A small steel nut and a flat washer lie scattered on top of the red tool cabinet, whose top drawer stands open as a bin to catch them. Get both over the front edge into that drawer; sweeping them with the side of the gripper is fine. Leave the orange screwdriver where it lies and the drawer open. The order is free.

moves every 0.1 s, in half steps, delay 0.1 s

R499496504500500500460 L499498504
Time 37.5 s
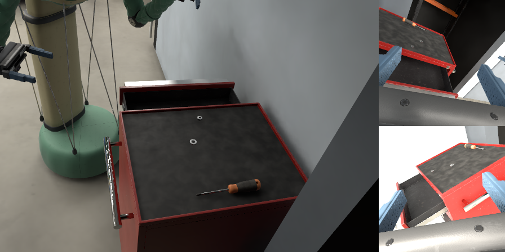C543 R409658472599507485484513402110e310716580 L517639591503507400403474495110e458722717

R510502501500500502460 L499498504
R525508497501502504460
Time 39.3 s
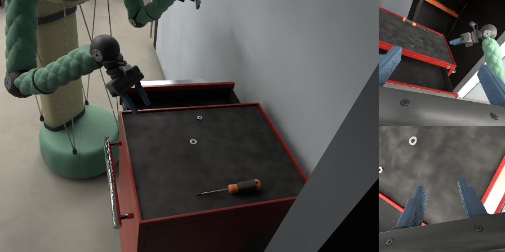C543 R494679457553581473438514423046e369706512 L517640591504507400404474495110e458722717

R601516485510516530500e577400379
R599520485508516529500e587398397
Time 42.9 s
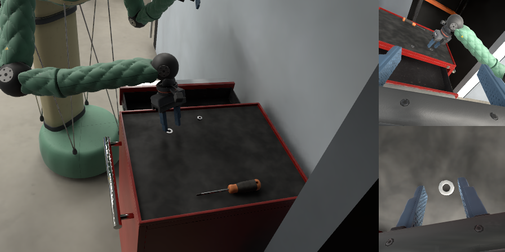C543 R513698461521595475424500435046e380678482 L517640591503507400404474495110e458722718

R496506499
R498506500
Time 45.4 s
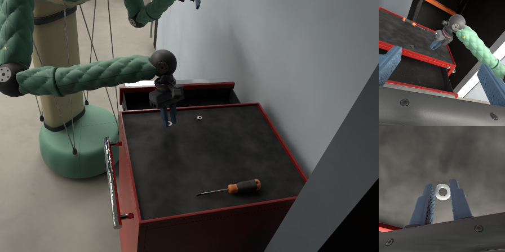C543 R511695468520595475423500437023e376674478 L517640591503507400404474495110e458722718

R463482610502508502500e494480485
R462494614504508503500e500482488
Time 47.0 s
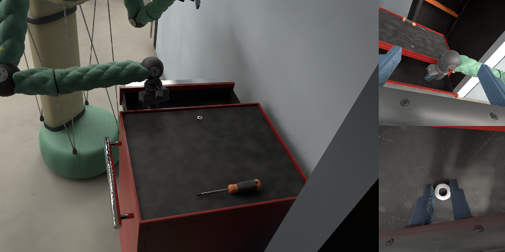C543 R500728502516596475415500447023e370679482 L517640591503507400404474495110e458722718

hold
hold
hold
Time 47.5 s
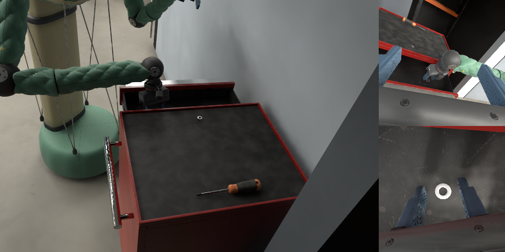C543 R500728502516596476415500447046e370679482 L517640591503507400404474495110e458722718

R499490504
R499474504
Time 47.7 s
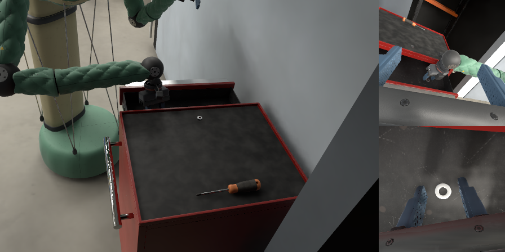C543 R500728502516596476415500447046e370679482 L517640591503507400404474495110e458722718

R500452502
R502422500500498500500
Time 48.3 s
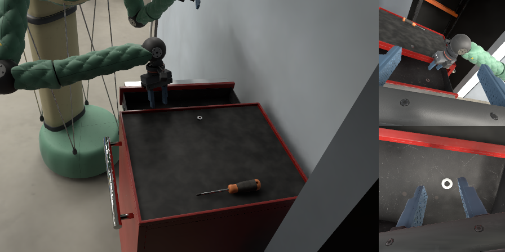C543 R502702501519596477422501438046e374670475 L517639591503507400403474495110e458722718

R562426472498470498500
R582460461498470500500
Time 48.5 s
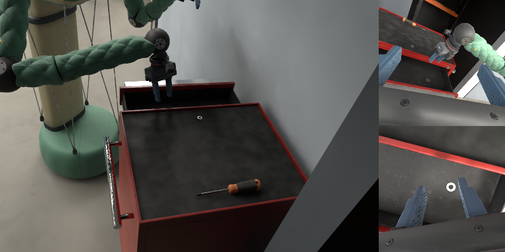C543 R509694498522595479429501429046e379666473 L517639591503507400403474495110e458722718

R595488454498470498500
R599500451498470498500
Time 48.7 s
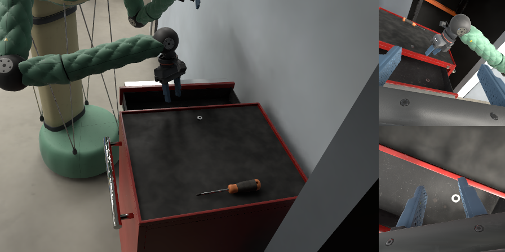C543 R519693493524595481437500422046e385664473 L517640591503507400404474495110e458722718

R597504453499470496500
R586508459497474496500
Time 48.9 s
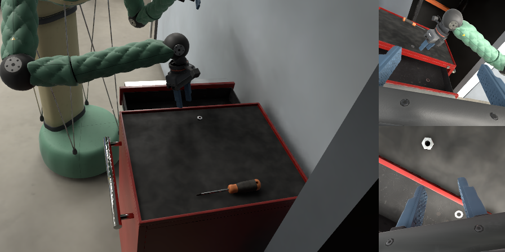C543 R529693487527595484446501416046e392663474 L517640591503507400404474495110e458722718

R569514467497482496500
R545516478498490498500
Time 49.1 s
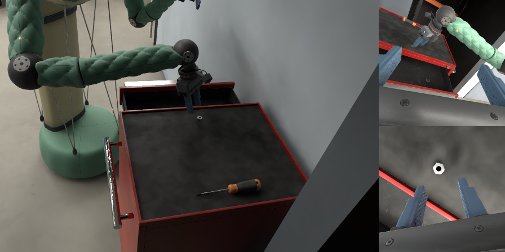C543 R537695483529595485453500412046e397662474 L517640591503507400404474495110e458722718

R523516491
R506506499
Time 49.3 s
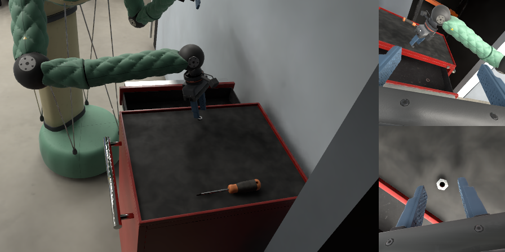C543 R540697482529595485454500411046e399662475 L517640591503507400404474495110e458722718

hold
hold
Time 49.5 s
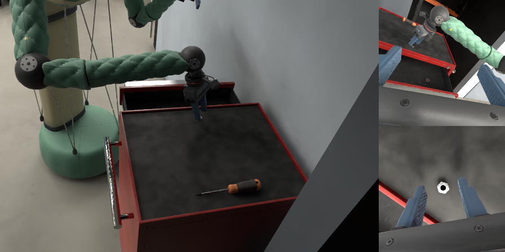C543 R540697482529594485454500411046e399662475 L517640591503507400404474495110e458722718

hold
R500498502
hold
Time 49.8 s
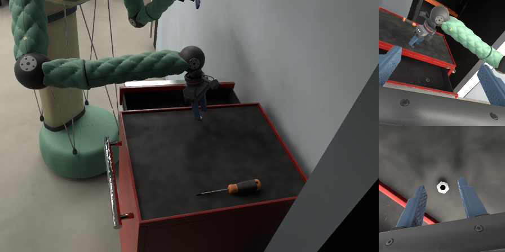C543 R540697482529594485454500411046e399662475 L517639591503507400403474495110e458722718

R500498502
R500498502
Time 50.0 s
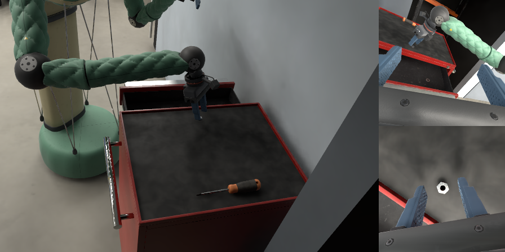C543 R540697481529594485454500411046e399662475 L517640591503507400404474495110e458722718

hold
hold
R498508502
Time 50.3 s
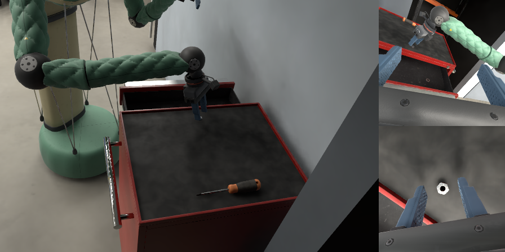C543 R540698481529594485454500411046e399662475 L517640591503507400404474495110e458722718

R498518502
R499518504
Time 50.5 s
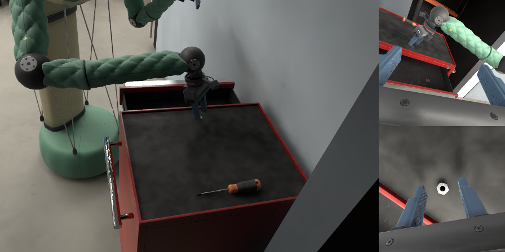C543 R540699481529594485454500411046e399663476 L517640591503507400403474495110e458722718

R499512504
R498506502
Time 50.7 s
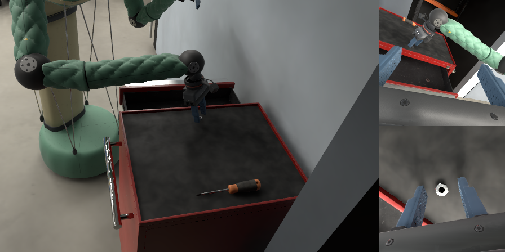C543 R540701481530594485454500411046e399664476 L517640591503507400404474495110e458722718

R498500502
hold
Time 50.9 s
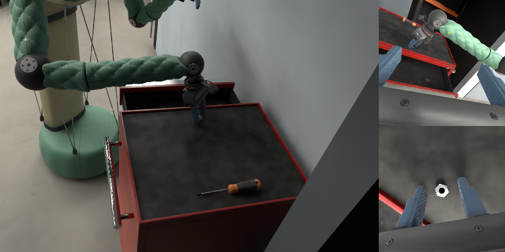C543 R540702481529594485454500411046e399664476 L517640591503507400404474495110e458722718

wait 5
R499496504498498500460
R499496504498498500460
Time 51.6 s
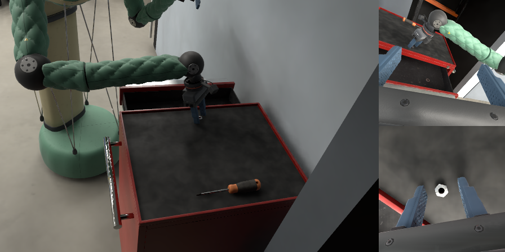C543 R540702481530594485454500411046e399664476 L517640591503507400404474495110e458722718

R498496502500500500460
R498496502500500500469
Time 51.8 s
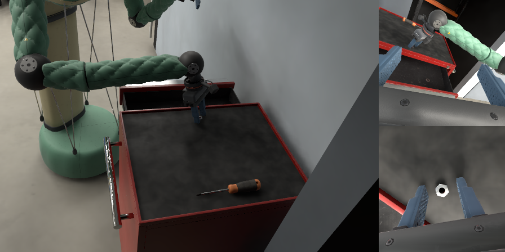C543 R540702482530594485455500411020e399664476 L517640591503507400404474495110e458722718

hold
hold
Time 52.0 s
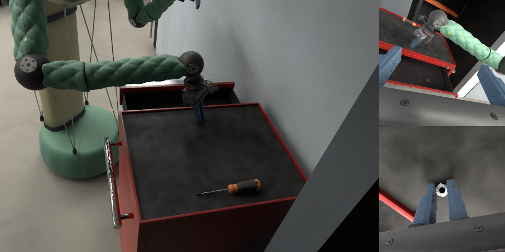C543 R540702481530594485455500411016e399664476 L517640591503507400404474495110e458722718

R499488504
R497476508
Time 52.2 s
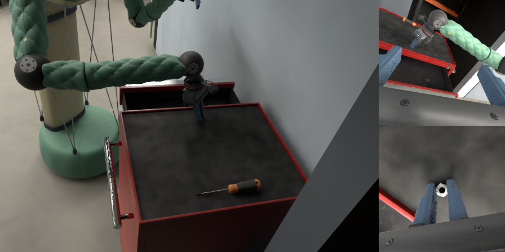C543 R540701482530594485455500411016e399664476 L517640591503507400404474495110e458722718

R489464521500506500500
R478456543502512500500
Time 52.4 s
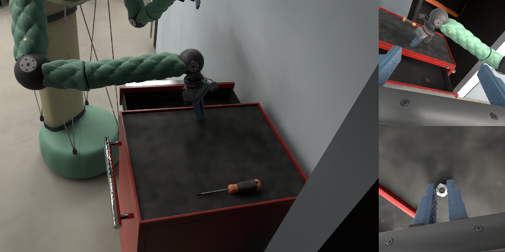C543 R539698483530594484453500412016e399663475 L517640591503507400404474495110e458722718

R467458566502520502500
R459470581502528502500
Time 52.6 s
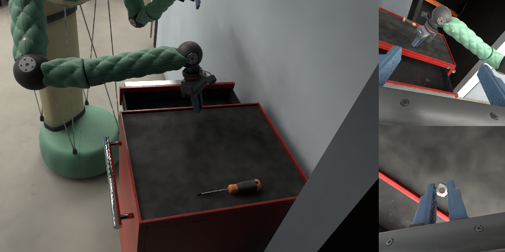C543 R536694489528594483447501415016e398663475 L517639591503507400403474495110e458722718

R458494585502532502500
R461522580501532504500
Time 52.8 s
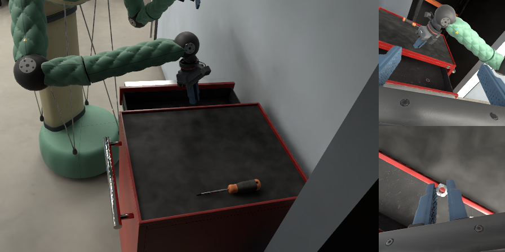C543 R531693498526595481438501422016e398666477 L517639591503507400403474495110e458722718

R470550559501532504500
R481578538502532502500
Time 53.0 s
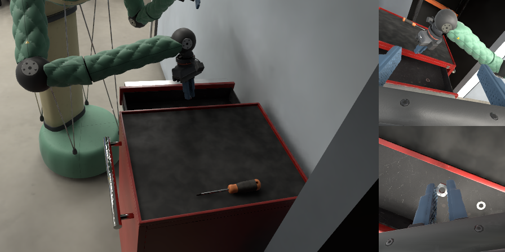C543 R528698505522595478429500430016e398670480 L517639592503507400403474495110e458722718

R487594518500532500500
R493598509498532500500
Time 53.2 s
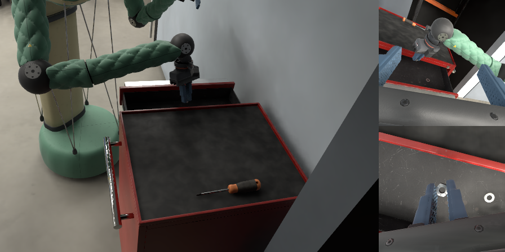C543 R527708507519595476421500439016e397676484 L517640591503507400404474495110e458722718

R495586505498524500500
R496576503500514500500
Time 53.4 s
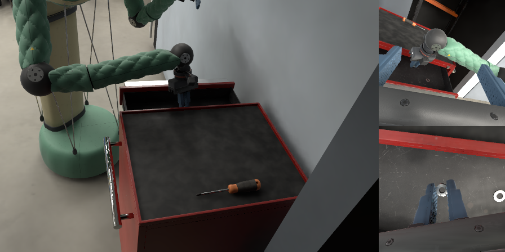C543 R527718507516595474415500447016e397680487 L517640591503507400404474495110e458722718

R497558504
R497538504
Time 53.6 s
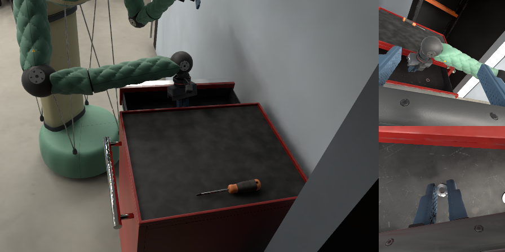C543 R526725507516595474414500449016e396682489 L517640591503507400404474495110e458722718

R498520502
R498506500
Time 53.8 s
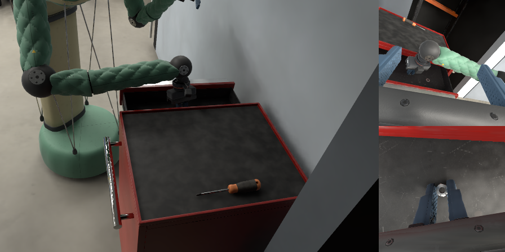C543 R526728508516595474414500449016e396683490 L517640592503507400404474495110e458722718

hold
R500496502
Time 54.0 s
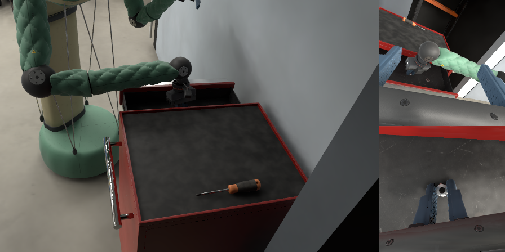C543 R526728507516595474414500448016e396683490 L517640591503507400404474495110e458722718

hold
R500496502498500500530
hold
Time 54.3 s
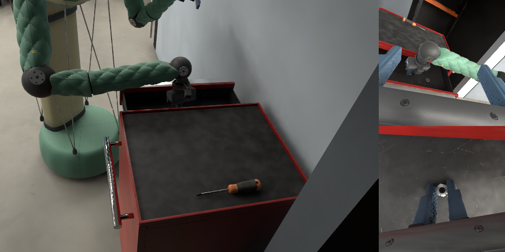C543 R526728508516595474414500448017e396683490 L517640591503507400404474495110e458722718

hold
hold
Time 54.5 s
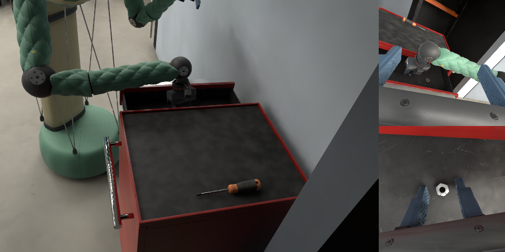C543 R526728508516595473414500448046e396683490 L517640591503507400404474495110e458722718

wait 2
R498490502
R498476502
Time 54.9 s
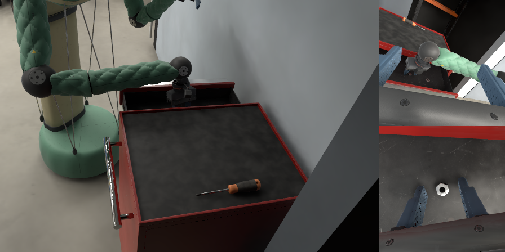C543 R526728508516595473414500448046e396683490 L517640591503507400404474495110e458722718

R498454502
R496430503e515468476
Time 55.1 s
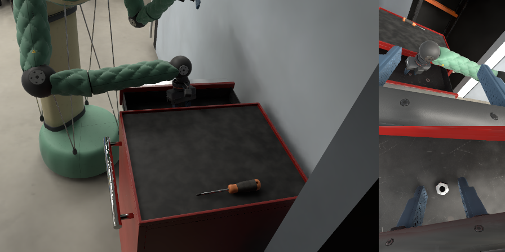C543 R526725508516595473414500448046e396681489 L517640591503507400404474495110e458722718

R493414505500498500500e517450464
R489404507500496500500e512454467
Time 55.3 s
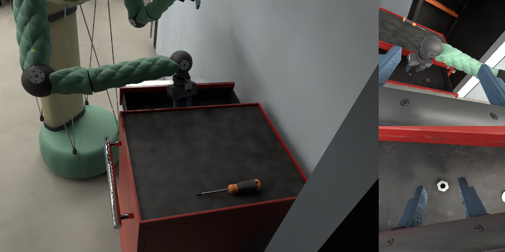C543 R526717508516595473414500448046e397676484 L517640591503507400404474495110e458722718

R483402510500492500500e508458469
R478402513498488500500e506440456
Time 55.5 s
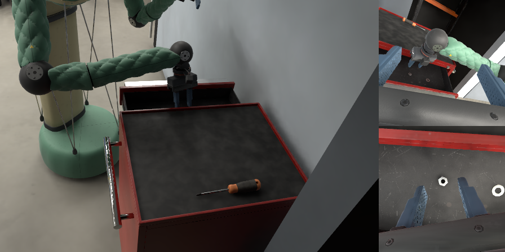C543 R525707508517595473415500447046e397672481 L517640591503507400404474495110e458722718

R472400514498486498500e500434456
R463406517498486498500
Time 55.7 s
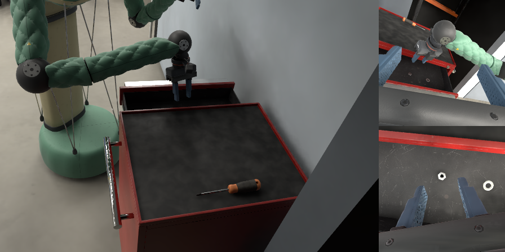C543 R522697510519594473418500443046e397664476 L517640591503507400404474495110e458722718

R457418522498488500500
R456434524498490500500
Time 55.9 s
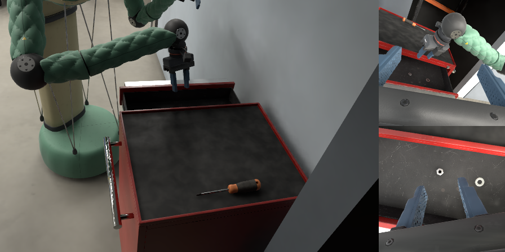C543 R518687512521594474421501439046e395661473 L517640591503507400403474495110e457722718

R465452520500492500500
R474468515500494500500e494476485
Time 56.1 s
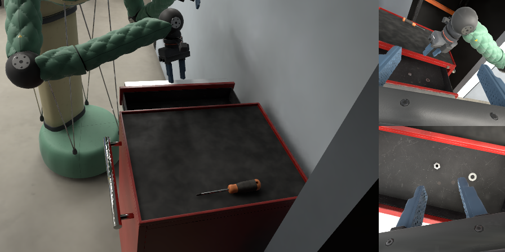C543 R514681514522594474423500436046e393659472 L517639591503507400403474495110e458722718

R483482508e500476486
hold
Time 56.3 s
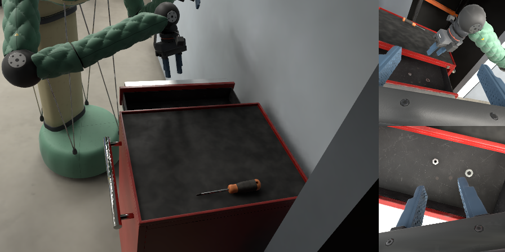C543 R511679515523594474424500435046e392656470 L517639591503507400403474495110e458722718

hold
hold
